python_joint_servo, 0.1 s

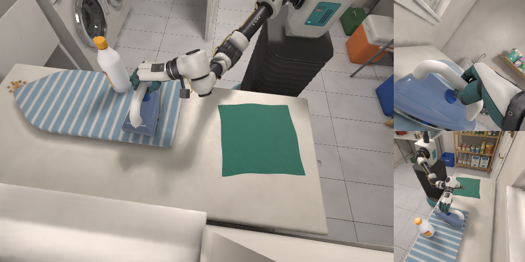R joints 60 33 65 -36 -83 56, 559 -664 181, 5 -49 -87, 10 -86 50, 6, tips 15 35 122, 17 57 124, 4 56 123, -12 56 121, -29 60 109. Torso joints 210. Camera 943 -436 709, -44 -3 -90, -13 99 3
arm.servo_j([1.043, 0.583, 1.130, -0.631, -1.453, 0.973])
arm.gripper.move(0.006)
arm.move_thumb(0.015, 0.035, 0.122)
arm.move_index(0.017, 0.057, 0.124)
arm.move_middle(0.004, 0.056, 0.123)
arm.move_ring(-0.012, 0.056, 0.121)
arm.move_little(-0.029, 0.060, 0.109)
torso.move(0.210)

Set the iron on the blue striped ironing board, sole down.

arm.servo_j([1.022, 0.581, 1.140, -0.629, -1.452, 0.987])
arm.gripper.move(0.000)
arm.move_thumb(0.014, 0.066, 0.107)
arm.move_index(0.020, 0.036, 0.114)
arm.move_middle(0.004, 0.054, 0.122)
arm.move_ring(-0.012, 0.054, 0.120)
arm.move_little(-0.029, 0.056, 0.108)
